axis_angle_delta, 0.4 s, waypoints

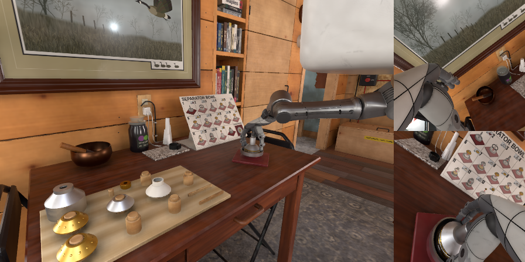R 525 -397 64, 0 0 -100, 100 -6 0, 74, tips 11 5 134, 26 95 135, 7 95 136, -12 47 61. L 646 191 603, 0 0 -100, -100 0 0, 104, tips 9 10 133, 25 -112 135, 7 -113 135, -11 -113 131. Camera 25 315 351, 76 -60 -25, -62 -79 0

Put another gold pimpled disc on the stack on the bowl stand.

right position: 0.0 0.2 6.1; gripper: 8.4; thumb: -0.1 -0.4 0.0; index: 0.0 0.6 0.0; middle: 0.0 0.6 0.0; ring: 0.1 -0.2 0.8
left position: 0.0 0.0 0.0; rotation: -0.21 -0.92 -0.34 0.1
